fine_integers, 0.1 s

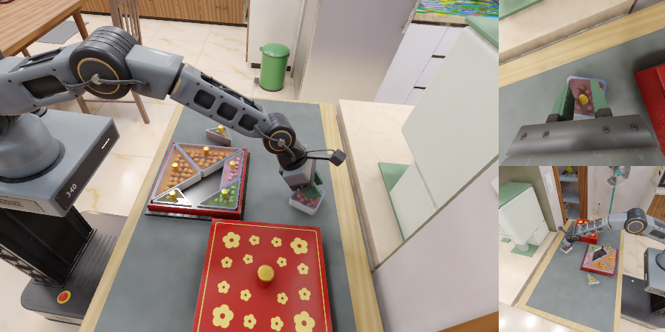R 776 45 72, 60 -7 -80, -11 -99 0, 30. Camera 647 -380 599, -6 66 -75, 99 14 5
77609,4483,7176,29394,-1549,9874,2962

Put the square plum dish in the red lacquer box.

77614,4488,6529,29389,-1554,9884,0
